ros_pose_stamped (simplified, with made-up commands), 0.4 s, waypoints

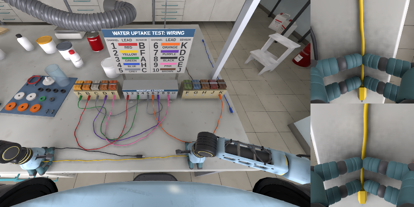R 242 -176 -10, 0 0 -100, 100 5 0, 0, tips 19 -6 107, 19 7 107, -19 9 107, -19 -9 107. L 217 513 -9, 0 0 -100, -100 -4 0, 0, tips 19 6 108, 19 -7 107, -19 -9 107, -19 8 107. Base. Head 0 56. Camera 121 0 644, 56 0 -83, 0 -100 0
right_pose: {position: {x: 0.2420, y: -0.1760, z: -0.0096}, orientation: {x: -0.688, y: -0.726, z: -0.003, w: 0.000}}
right_gripper: {position: 0.0000}
right_thumb: {thumb_x: 0.0186, thumb_y: -0.0060, thumb_z: 0.1074}
right_index: {index_x: 0.0186, index_y: 0.0074, index_z: 0.1073}
right_middle: {middle_x: -0.0186, middle_y: 0.0092, middle_z: 0.1071}
right_ring: {ring_x: -0.0186, ring_y: -0.0086, ring_z: 0.1070}
left_pose: {position: {x: 0.2171, y: 0.5127, z: -0.0094}, orientation: {x: 0.721, y: -0.693, z: 0.001, w: 0.001}}
left_gripper: {position: 0.0000}
left_thumb: {thumb_x: 0.0186, thumb_y: 0.0064, thumb_z: 0.1076}
left_index: {index_x: 0.0186, index_y: -0.0070, index_z: 0.1075}
left_middle: {middle_x: -0.0186, middle_y: -0.0091, middle_z: 0.1073}
left_ring: {ring_x: -0.0186, ring_y: 0.0082, ring_z: 0.1073}
base: {forward: 0.0000, left: 0.0000, turn_left: 0.000}
head: {pan: 0.001, tilt: 0.981}

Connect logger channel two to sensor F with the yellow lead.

right_pose: {position: {x: 0.2434, y: -0.1754, z: -0.0012}, orientation: {x: -0.688, y: -0.725, z: 0.000, w: -0.001}}
right_thumb: {thumb_x: 0.0186, thumb_y: -0.0026, thumb_z: 0.1057}
right_index: {index_x: 0.0186, index_y: 0.0008, index_z: 0.1028}
right_middle: {middle_x: -0.0186, middle_y: 0.0035, middle_z: 0.1034}
right_ring: {ring_x: -0.0186, ring_y: -0.0030, ring_z: 0.1034}
left_pose: {position: {x: 0.2190, y: 0.5125, z: -0.0020}, orientation: {x: 0.721, y: -0.693, z: 0.000, w: 0.001}}
left_thumb: {thumb_x: 0.0186, thumb_y: 0.0023, thumb_z: 0.1049}
left_index: {index_x: 0.0186, index_y: 0.0002, index_z: 0.1028}
left_middle: {middle_x: -0.0186, middle_y: -0.0025, middle_z: 0.1034}
left_ring: {ring_x: -0.0186, ring_y: 0.0017, ring_z: 0.1034}
base: {forward: 0.0002, left: 0.0000, turn_left: 0.000}
head: {pan: 0.003, tilt: 0.979}
